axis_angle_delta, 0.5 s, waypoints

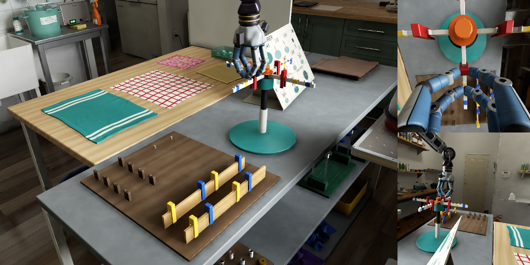R 659 224 1130, -2 -4 -100, -100 3 2, 11, tips 18 -12 145, 18 15 146, -18 4 142, -18 -5 143. Base. Camera 80 1076 1499, 60 -63 -49, -74 -67 -4

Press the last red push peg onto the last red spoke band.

position: -0.1 -0.1 0.2; rotation: 0.76 0.61 0.22 0.3; gripper: 1.4; thumb: 0.0 -0.2 -0.1; index: 0.0 0.2 0.0; middle: 0.0 0.1 0.0; ring: 0.0 -0.1 0.0
base: 0.0 0.0 0.0
